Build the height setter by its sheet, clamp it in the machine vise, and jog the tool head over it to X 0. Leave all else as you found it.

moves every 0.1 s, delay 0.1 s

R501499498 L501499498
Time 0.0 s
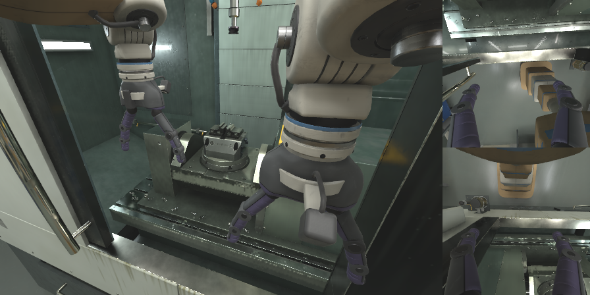C527 R521559289500600500407500536126t500426646i500574647e558489243 L462552342500600500593500464126t500575646i500426647e436489293 E521527

E490504
E465513
E432525
E402536
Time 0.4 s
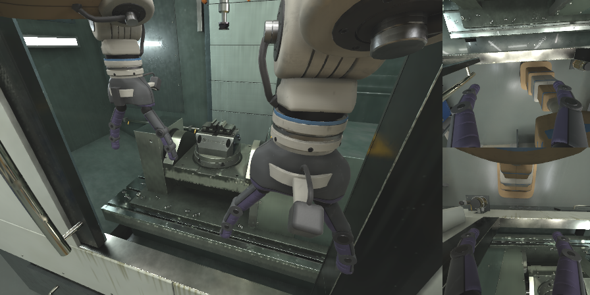C530 R514558291500600500403500525126t500426646i500574647e556488249 L450551338500600500597500474126t500575646i500426647e429488286 E515529

E387542
E393540
E419530
hold
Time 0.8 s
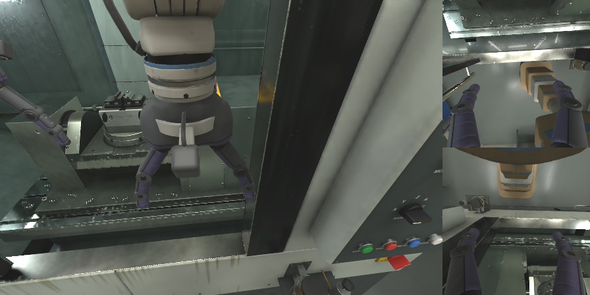C539 R485555292500600500402500482126t500426646i500574647e541484272 L407547307500600500598500518126t500575646i500426647e410484251 E489538

hold
hold
hold
hold
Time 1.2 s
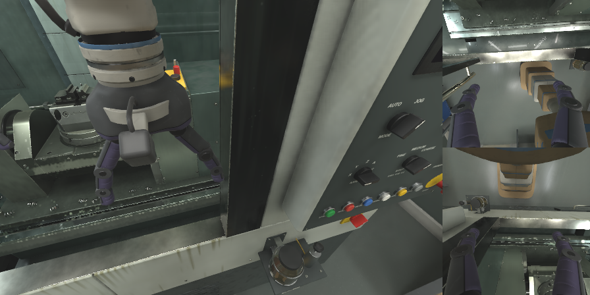C541 R480554291500600500403500474126t500426646i500574647e538483275 L401546299500600500597500526126t500575646i500426647e409483244 E485540

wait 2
B499501501
B494506506
B486514513
B478522519
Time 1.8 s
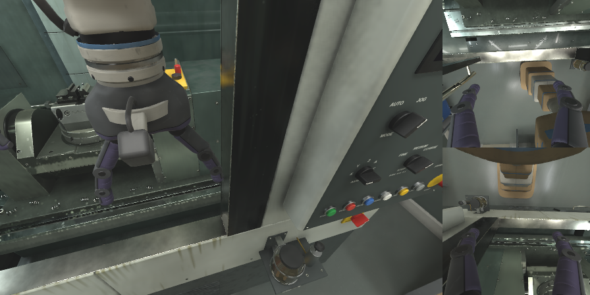C541 R480554290500600500403500474126t500426646i500574647e537483273 L401546299500600499597500526126t500575646i500426647e408483242 E485540

B471528525
B466533530
L500500498 B462536534
B460539536
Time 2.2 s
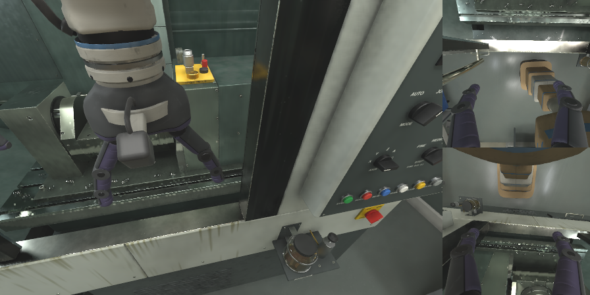C541 R480554290500600500403500474126t500426646i500574647e538483275 L401546299500600500597500526126t500575646i500426647e408483244 E485540

B460538535
B463536532
B466532529
B472526524
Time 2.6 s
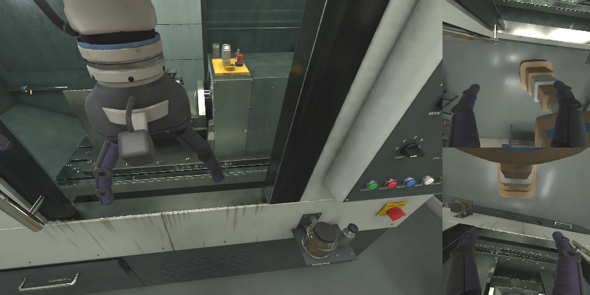C540 R481554291500600500403501474126t500426646i500574647e540483277 L401546300500600500597500526126t500575646i500426647e411483248 E485540

B479520519
B488512511
B496507507
B500513511
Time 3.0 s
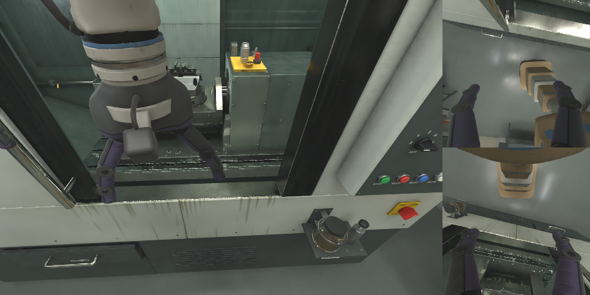C540 R481554292500600500403500474126t500426646i500574647e538483276 L401546300500600500597500526126t500575646i500426647e410483246 E485540

B501526523
B500539536
B500548545
B500554549
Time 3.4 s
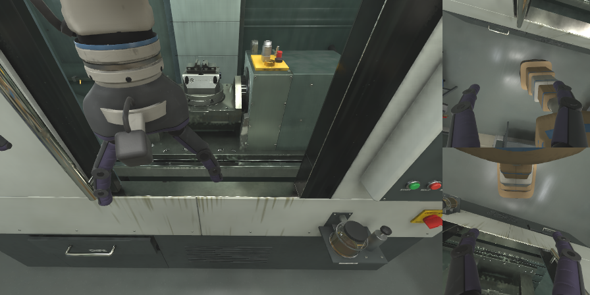C541 R480554290500600500403500474126t500426646i500574647e536483274 L400546299500600500597500526126t500575646i500426647e407483243 E485540

B500552547
B500545541
B500532530
B500518517
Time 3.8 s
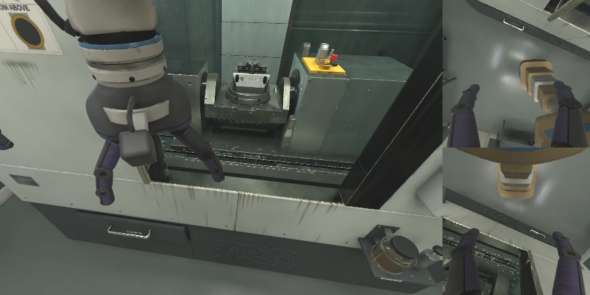C540 R481554291501600500403501474126t500426646i500574647e540483276 L402546300501600500597499526126t500575646i500426647e411483245 E485540

hold
hold
hold
hold
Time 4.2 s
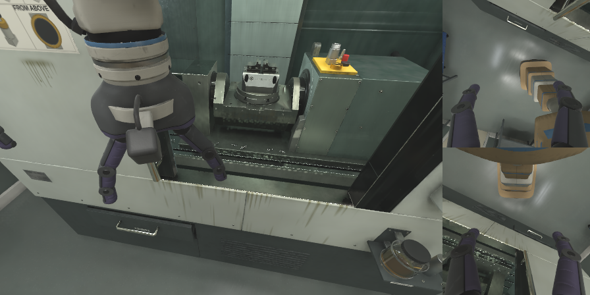C541 R481554291500600500403500474126t500426646i500574647e537483275 L401546299500600500597500526126t500575646i500426647e408483244 E485540

hold
hold
hold
hold
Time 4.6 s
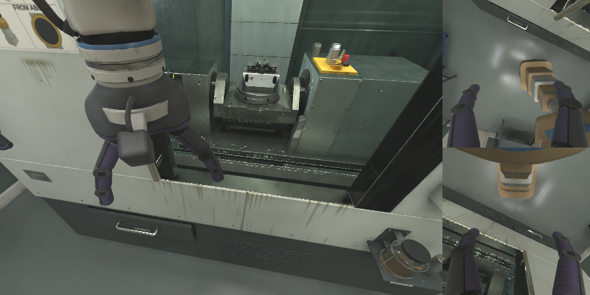C541 R481554291500600500403500474126t500426646i500574647e538483275 L401546299500600500597500526126t500575646i500426647e409483244 E485540

hold
hold
R501498499 L501498498
R502495499e498499502 L502495499e501498502
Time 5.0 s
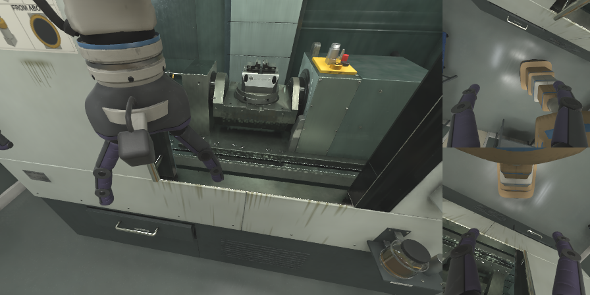C541 R480554291500600500403500474126t500426646i500574647e538483275 L401546299500600500597500526126t500575646i500426647e409483244 E485540

R502490499e497495504 L502490499e501493503
R502485499e496490505 L502485499e501487503
R501480499e496485504 L502480499e501482502
R501476499e495482502 L502475499e503478502
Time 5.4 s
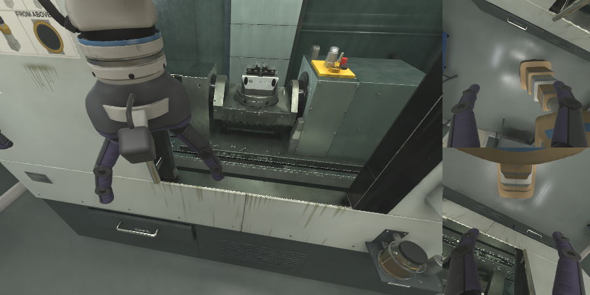C541 R480554291500600500403500474126t500426646i500574647e537484276 L401546300500600500597500526126t500575646i500426647e409483244 E485540

R502472499e495480499 L502471498e505477503
R502471499e495479498 L502471498e504478502
R502473498e496479500 L502473499e502478503
R502475498e496480501 L502475499e501478502
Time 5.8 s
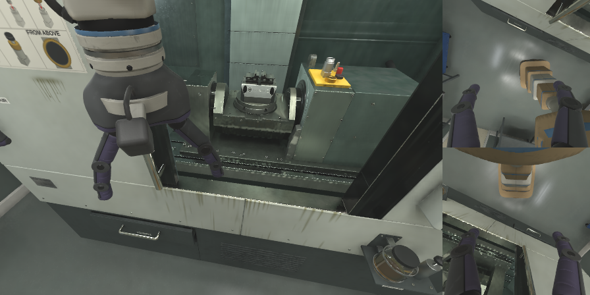C541 R480552291500600500403500474126t500426646i500574647e535486277 L401545300500600500597500526126t500575646i500426647e410484245 E485540

R502477499e497480502 L501476499e501479503
R502476500e497480502 L501475499e501478502
R502475499e497480501 L502475499e501478502
R502474499e497479500 L502474499e502477502
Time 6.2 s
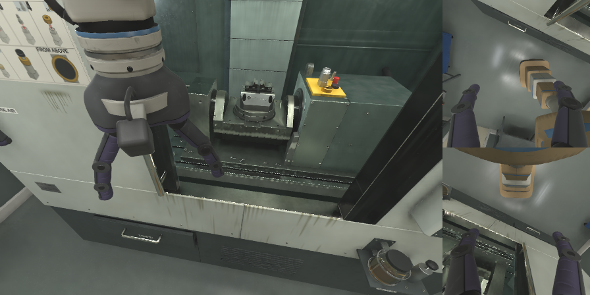C541 R480552292500600500403500474126t500426646i500574647e535487278 L401545300500600500597500526126t500575646i500426647e410484245 E485540

R502476498e497480501 L502475499e501478502
R502477499e497480502 L502476499e501478503
R501476499e497480501 L502475499e501478502
R502475499e497479500 L502475499e501478502
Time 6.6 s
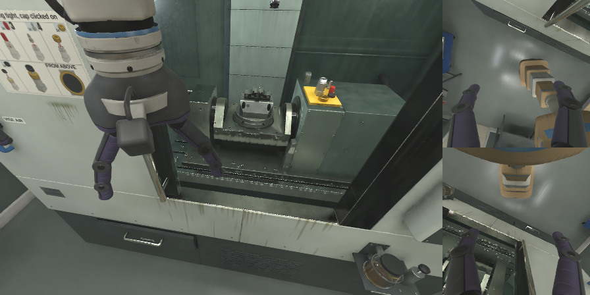C541 R480552292500600500403500474126t500426646i500574647e534488278 L401545300500600500597500526126t500575646i500426647e410484245 E485540

R502475498e498478500 L501474498e501478502
R502476498e499478500 L502475498e501478502
R502476499e499478500 L502476498e501478503
R502475499e499477500 L502475499e501478503
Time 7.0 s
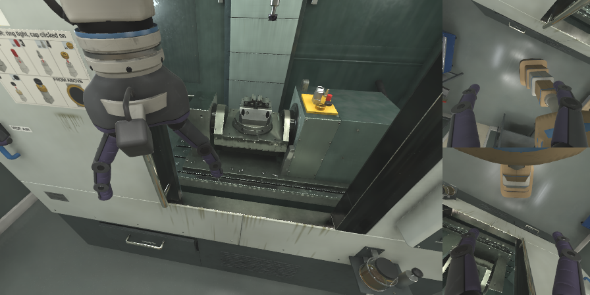C541 R480553292500600500403500474126t500426646i500574647e534488279 L401545300500600500597500526126t500575646i500426647e410484245 E485540

R502478499e499479502 L502478499e500479503
R502482499e500480505 L502481499e497479501
R502487499e500486504 L502487499e496486501
R502493499 L502492499e499494502
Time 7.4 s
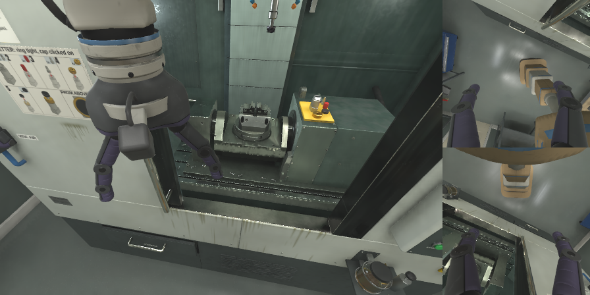C541 R480554292500600500403500474126t500426646i500574647e534488280 L401547300500600500597500526126t500575646i500426647e409483245 E485540

Le501500502
L502498498
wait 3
R502499499
R502501503500499502500
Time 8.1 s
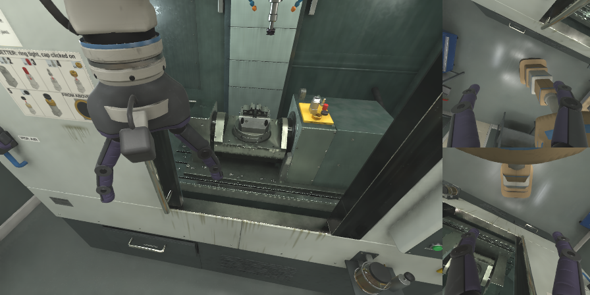C541 R480554292500600500403500474126t500426646i500574647e534488280 L401547300500600500597500526126t500575646i500426647e409483245 E485540

R501505508499499505500
R500509514498498508500
R498513519498498511500
R496516523497500516500
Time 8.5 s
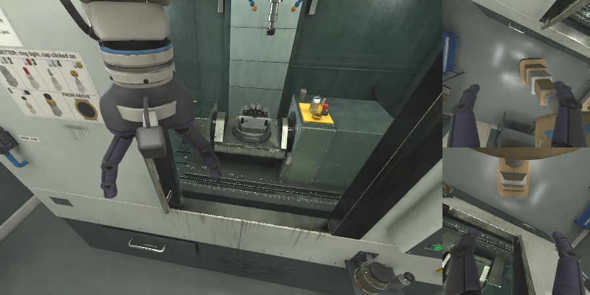C541 R479558298490600498404490472126t500426646i500574647e541491290 L401547301500600500597500526126t500575646i500426647e409483245 E485540

R493518525497502521500
R491518526496506526500
R491516527494511530500
R494512528493516533500
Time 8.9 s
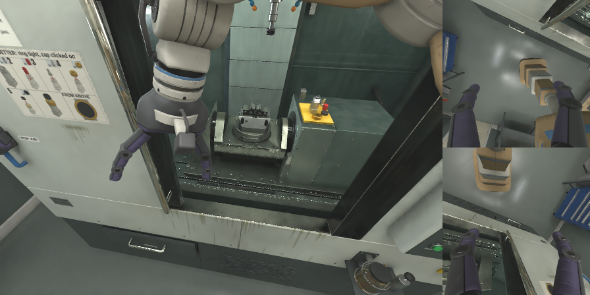C541 R474566308457590494412457481126t500426646i500574647e559506309 L401547300500600500597500526126t500575646i500426647e409483245 E485540

R501507529492521534500
R509503531491526535500
R520500533490530533500e568568505
R530498533490532530500e564562493
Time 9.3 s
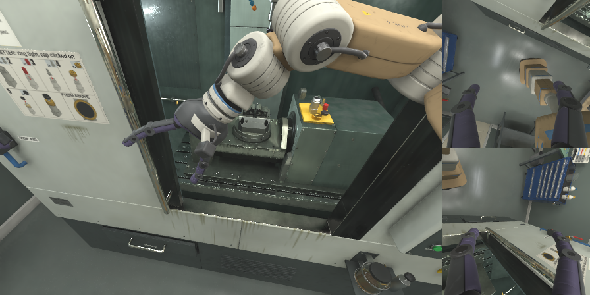C541 R474567319424565503435425510126t500425646i500574647e585531316 L401546300500600500597500526126t500575646i500426647e408483244 E485540

R538498531490532527500e560553482
R543498527491531523500e553541476
R543499521492527518500e543530474
R540499516493524515500e536522475
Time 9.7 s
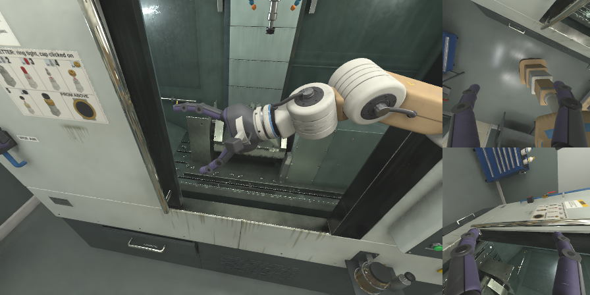C541 R492566334414537536481412544126t500425646i500574647e606548307 L401546300500600500597500526126t500575646i500426647e408483245 E485540

R533500510495519511500e527516479
R524500506497514508500
R513499502498508504500
R504499500
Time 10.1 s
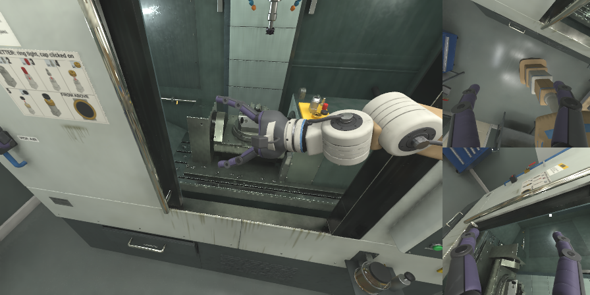C541 R502566338419530551500414551126t500425646i500574647e615552301 L401546300500600500597500526126t500575646i500426647e408483245 E485540

hold
hold
hold
hold
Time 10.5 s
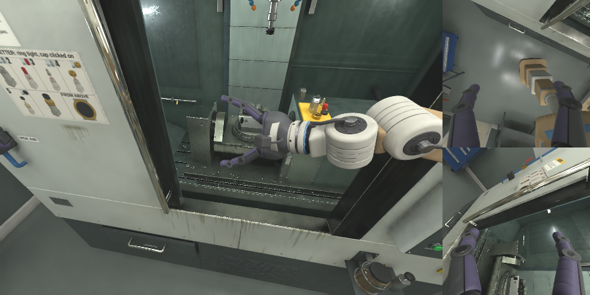C541 R503566338420530552501414551126t500425646i500574647e615552300 L401546300500600500597500526126t500575646i500426647e408483245 E485540

hold
R500498497
R499497496
R499497497
hold
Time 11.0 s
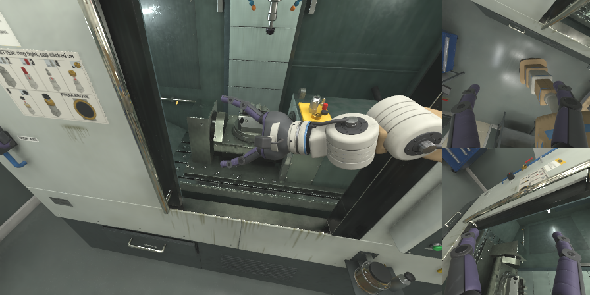C541 R503566338420530552501414551126t500425646i500574647e615552301 L401546300500600500597500526126t500575646i500426647e408483245 E485540

hold
R500498499500500501500
R499495502500502503500
R497489509499507508500
R495482518497514515500e488516507
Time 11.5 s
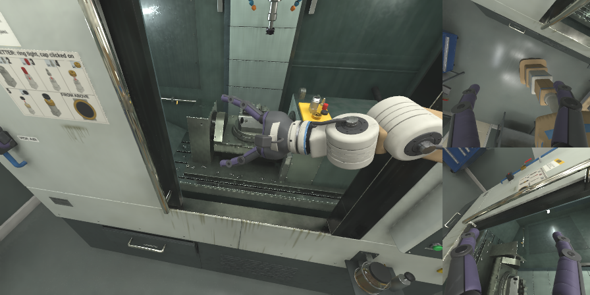C541 R502565339420527554505414551126t500425646i500574647e614553301 L401546300500600500597500526126t500575646i500426647e408483245 E485540

R499478528493521522500e483525508
R507480535489528527500e479532508
R520487539484534531500e476538505
R534501539479539533500e474543500
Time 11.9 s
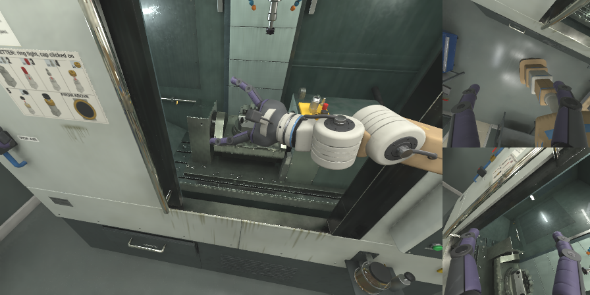C541 R505557354439511578554434552126t500425646i500574647e607564304 L401546300500600500597500526126t500575646i500426647e408483245 E485540

R545520533474542532500e473546496
R551538522470542529500e473545492
R550548509469539526500e475539490
R544550498472535521500e481528491
